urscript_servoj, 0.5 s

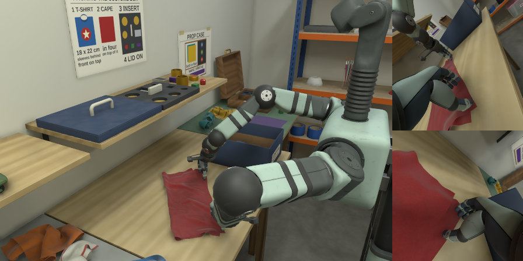R joints 108 -15 30 68 59 -12 43, 581 -88 13, -2 3 -100, 64 -77 -4, 49, tips 12 9 104, 18 73 105, 3 69 105, -11 70 102. L joints 120 60 14 132 -12 10 -105, 381 160 21, 15 -21 -96, -57 78 -26, 47, tips 13 -10 105, 17 -70 105, 3 -70 106, -11 -70 102. Torso joints 689. Base. Camera 56 915 693, 45 -81 -39, -88 -48 0
servoj([1.8771, -0.2653, 0.5307, 1.1950, 1.0341, -0.2139, 0.7492]) # right
rq_move(101) # right
set_thumb([0.012, 0.009, 0.104]) # right
set_index([0.018, 0.073, 0.105]) # right
set_middle([0.003, 0.069, 0.105]) # right
set_ring([-0.011, 0.070, 0.102]) # right
servoj([2.1018, 1.0527, 0.2386, 2.3062, -0.2075, 0.1799, -1.8249]) # left
rq_move(106) # left
set_thumb([0.013, -0.010, 0.105]) # left
set_index([0.017, -0.070, 0.105]) # left
set_middle([0.003, -0.070, 0.106]) # left
set_ring([-0.011, -0.070, 0.102]) # left
set_torso([0.689])
set_base([0.000, 0.000, 0.0000])

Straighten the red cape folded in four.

servoj([1.8744, -0.2607, 0.5297, 1.1946, 1.0307, -0.2167, 0.7469]) # right
rq_move(105) # right
set_thumb([0.012, 0.011, 0.104]) # right
set_index([0.018, 0.068, 0.105]) # right
set_middle([0.004, 0.071, 0.105]) # right
set_ring([-0.011, 0.067, 0.102]) # right
servoj([2.0928, 1.0542, 0.2382, 2.3015, -0.2119, 0.1776, -1.8310]) # left
rq_move(83) # left
set_thumb([0.012, -0.003, 0.104]) # left
set_base([0.000, 0.000, -0.0004])
